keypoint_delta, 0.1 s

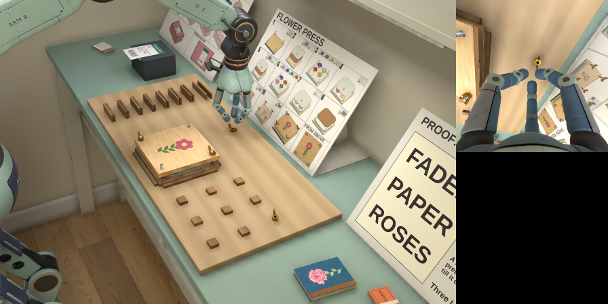R 35 756 1192, -2 100 1, 94 1 33, 14, tips 0 -15 147, 13 7 146, -13 8 147. Base. Camera 1632, 2 59 81, 100 -3 0

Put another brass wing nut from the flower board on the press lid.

R509506504497500504508500498i500500500m500500500 B500500500
